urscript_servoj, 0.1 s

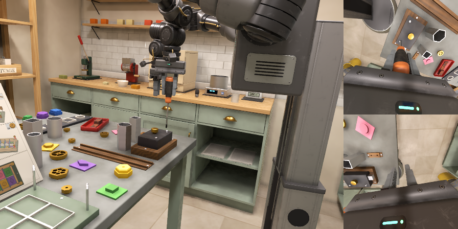R joints 108 45 -121 114 -69 4 -24, 471 -330 183, 0 0 -100, 0 -100 0, 24. L joints 109 -16 -102 104 -70 13 122, 358 -93 232, 0 0 -100, 100 3 0, 29. Torso joints 876. Base. Camera 149 869 388, 19 -95 -24, -97 -21 7
servoj([1.8784, 0.7933, -2.1104, 1.9977, -1.1959, 0.0673, -0.4122]) # right
rq_move(199) # right
servoj([1.8944, -0.2766, -1.7735, 1.8108, -1.2167, 0.2355, 2.1301]) # left
rq_move(188) # left
set_torso([0.876])
set_base([0.000, 0.000, 0.0000])

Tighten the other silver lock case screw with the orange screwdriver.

servoj([1.8757, 0.7924, -2.1109, 1.9959, -1.1944, 0.0655, -0.4128]) # right
servoj([1.8745, -0.2933, -1.7553, 1.7833, -1.2443, 0.2304, 2.5038]) # left
rq_move(255) # left
set_base([0.000, 0.000, 0.0001])
